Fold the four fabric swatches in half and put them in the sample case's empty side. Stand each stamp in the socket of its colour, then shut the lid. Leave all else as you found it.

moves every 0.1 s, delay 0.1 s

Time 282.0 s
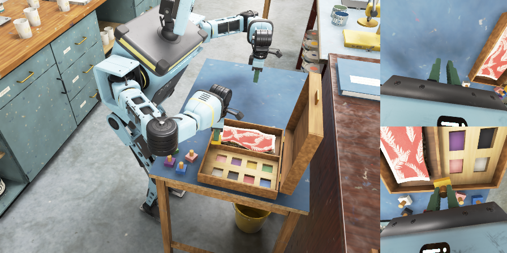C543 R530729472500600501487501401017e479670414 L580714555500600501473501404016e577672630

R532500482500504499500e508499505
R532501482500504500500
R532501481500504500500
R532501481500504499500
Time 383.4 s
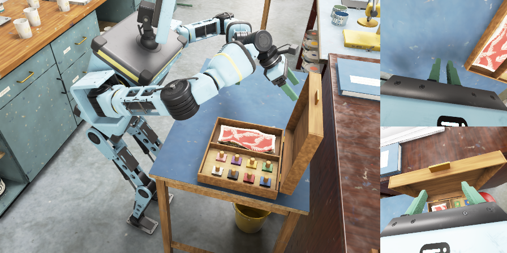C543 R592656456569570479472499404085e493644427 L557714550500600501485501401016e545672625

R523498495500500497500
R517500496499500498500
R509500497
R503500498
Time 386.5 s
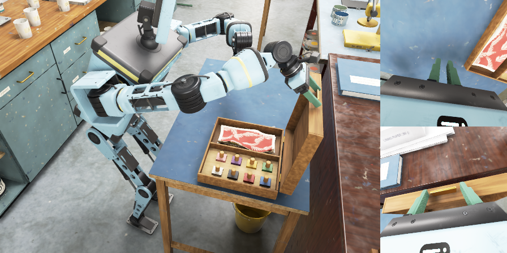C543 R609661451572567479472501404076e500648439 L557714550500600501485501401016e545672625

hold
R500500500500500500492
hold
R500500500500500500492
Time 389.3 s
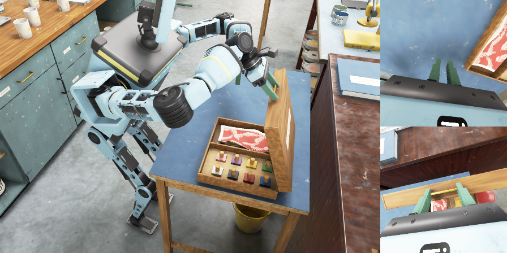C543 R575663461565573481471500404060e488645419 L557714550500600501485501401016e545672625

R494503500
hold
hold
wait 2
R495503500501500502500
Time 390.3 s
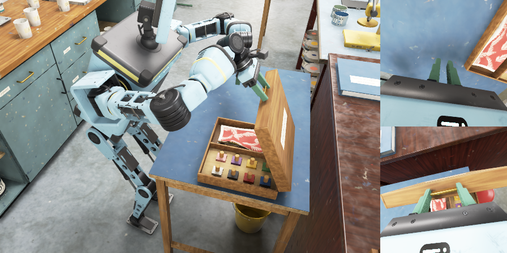C543 R567666464564575481472500404060e486645416 L557714550500600501485501401016e545672625

R477513506502500504500
R477514506
R477515506501500503500
R478516506502500504500
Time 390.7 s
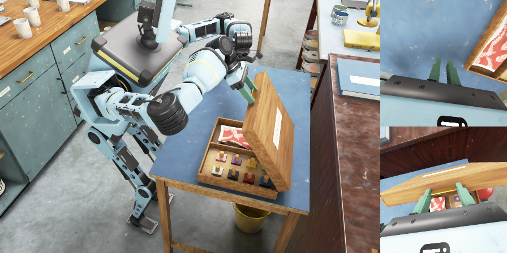C543 R557671467561577482472500404060e484646413 L557714550500600501485501401016e545672625

R479516505502500504500
R480517505
R480518505501500503500
R480519505502500504500
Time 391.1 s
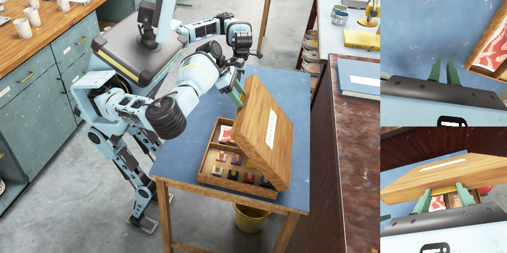C543 R547678469559579482471500404060e483648410 L557714550500600501485501401016e545672625

R481519504
R482520504502500503500
R483520504
R487517503501500503500
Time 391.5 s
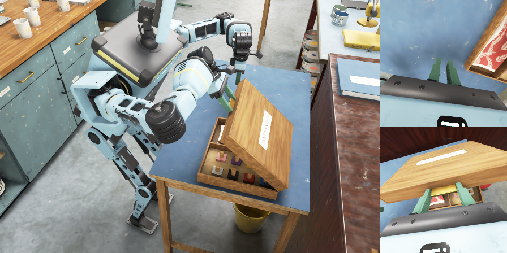C543 R539686472556581483471500404060e483651409 L557714550500600501485501401016e545672625

R491513502
R495508500501500502500
hold
hold
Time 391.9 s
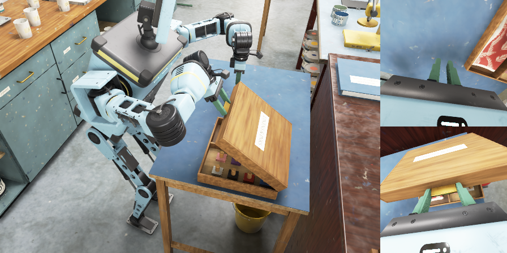C543 R535690473555582484471500404060e483653408 L557714550500600501485501401016e545672625

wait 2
R498505500
R495509501501500502500
R491514502
R489518503501500503500
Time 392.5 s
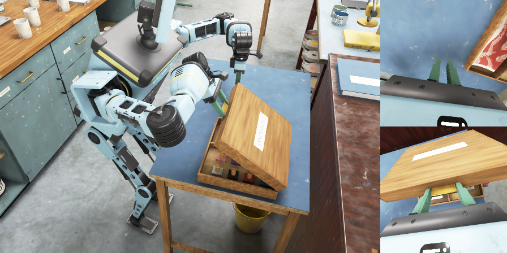C543 R534692473554583484471500404060e483654408 L557714550500600501485501401016e545672625

R488521503
R489521503501500503500
R490521503501500503500
R490522503501500503500
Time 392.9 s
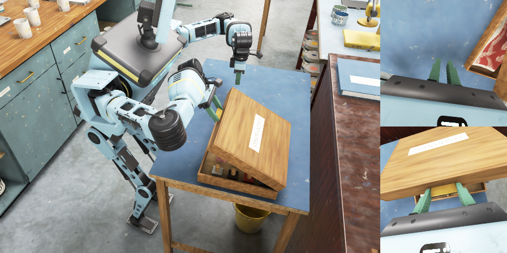C543 R528701475551584485471500404060e484658408 L557714550500600501485501401016e545672625

R491523503501500503500
R491523503
R493522503501500502500
R493523503501500503500
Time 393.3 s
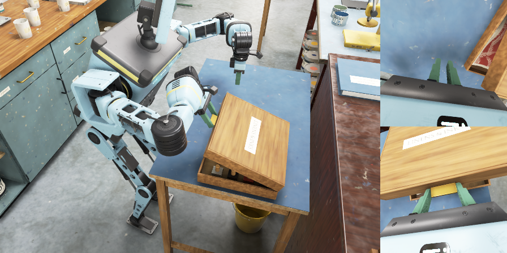C543 R524710476550586485471500404060e485663408 L557714550500600501485501401016e545672625

R494523503502500503500
R494524503501500503500
R495523502501500503500
R496523502
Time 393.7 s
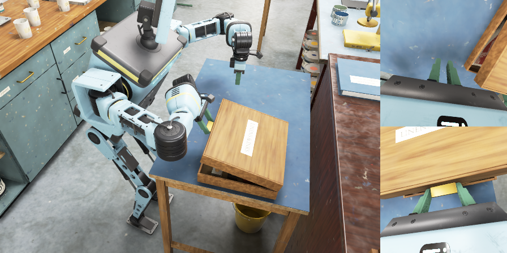C543 R520720477547587486471500404060e486669408 L557714550500600501485501401016e545672625

R498518502501500502500
R499513501501500502500
R500507501
hold
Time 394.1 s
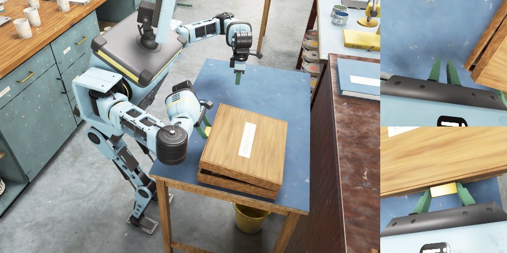C543 R519727478545588487471500404060e486674409 L557714550500600501485501401016e545672625

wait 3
R501501501
R501503501
R501505501501500501500
R500506501
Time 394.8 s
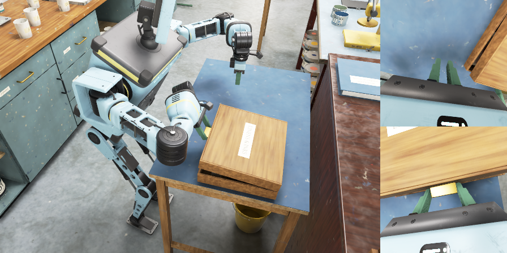C543 R519728478545588487471500404060e486675409 L557714550500600501485501401016e545672625

R500506501
R500505501501500501500
R500505501501500502500
R500506501
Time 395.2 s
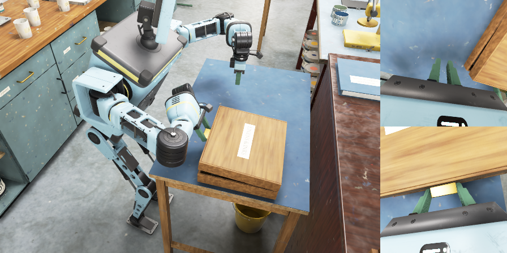C543 R518730478545589487471500404060e486677409 L557714550500600501485501401016e545672625

R500506501
R500505501
R500504501
R500504501
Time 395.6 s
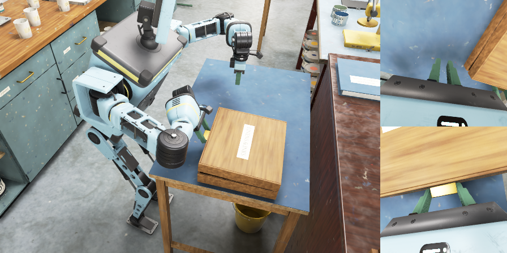C543 R518733478544589487471500404060e486678409 L557714550500600501485501401016e545672625

R500504501
R500503501501500502500
R501503501
R501503501
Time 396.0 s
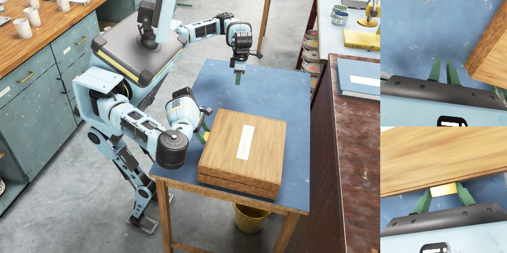C543 R518735478543589488471500404060e486679409 L557714550500600501485501401016e545672625

R501503501
R501502501
R501502501
R501502501
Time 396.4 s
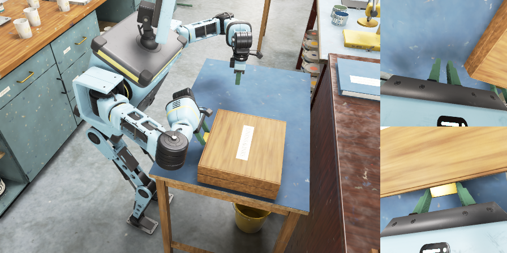C543 R518736478543590488471500404060e486680409 L557714550500600501485501401016e545672625

R501502501
R501502501
R501502501
R501503501
R501500500
hold
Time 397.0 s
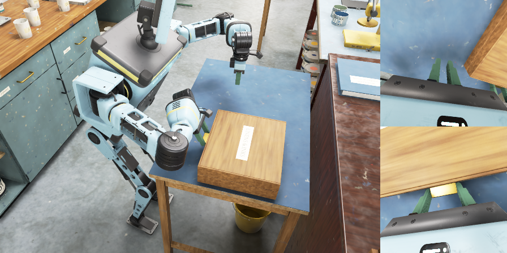C543 R518737478543590488471500404060e486681409 L557714550500600501485501401016e545672625

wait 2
R501500501
hold
R501500501500500500530 L500500500500500500540
L500500500500500500540
L500500500500500500540
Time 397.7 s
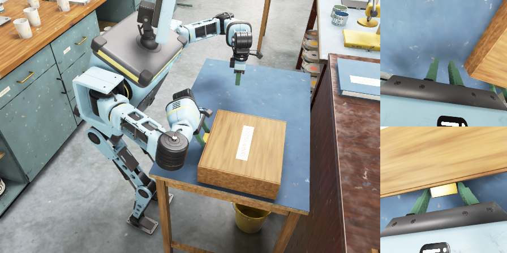C543 R518737478543590488471501404076e486681409 L557714550500600501485501401032e545672625

L500500500500500500540
L500500500500500500537
hold
hold
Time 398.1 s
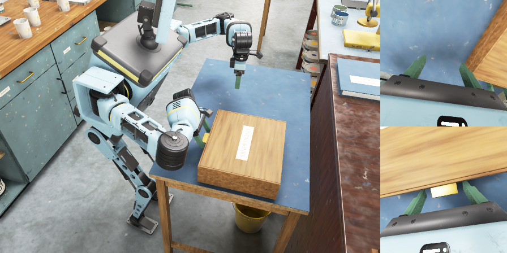C543 R518737478543590488471501404090e486681409 L557714550500600501485501401089e545672625

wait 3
R499499500
R498495501
R495490501
R493484502
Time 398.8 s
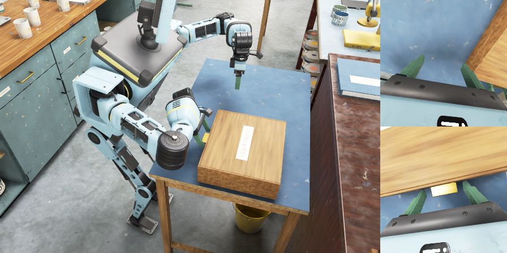C543 R517735479543590488471501404090e486680409 L557714550500600501485501401091e545672625

R491479503
R489473504
R489469503
R491464502
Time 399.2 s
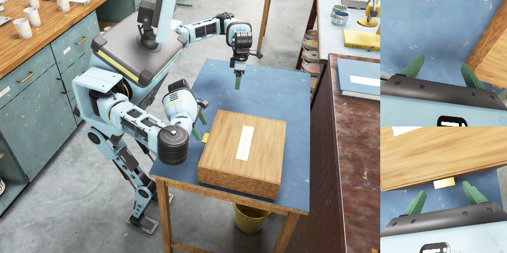C543 R513725480543590488471501404090e487675409 L557714550500600501485501401091e545672625

R494463502500500501500e500469503
R495464502e497459503
R497467501e495465501
R498472501e496478500
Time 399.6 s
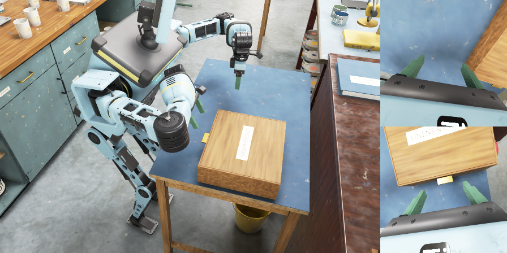C543 R510709481542590488472500404090e487661410 L557714550500600501485501401091e545672625

R498480500e496486500
R499487500
R500493500
R501496500
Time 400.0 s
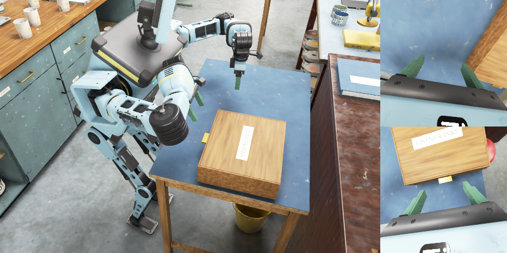C543 R509701481542590488472501404090e485654410 L557714550500600501485501401091e545672625

hold
hold
R500500500
hold
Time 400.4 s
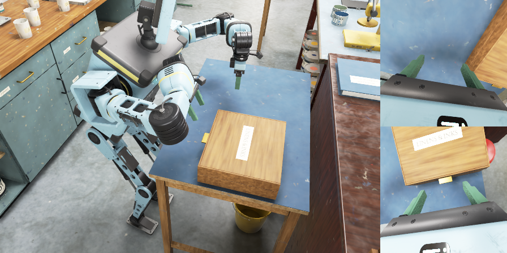C543 R510701481542590488472500404090e485654410 L557714550500600501485501401091e545672625

hold
hold
hold
hold
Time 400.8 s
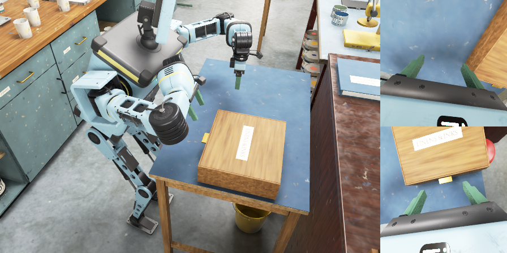C543 R510701481542590488472500404090e485653410 L557714550500600501485501401091e545672625

done
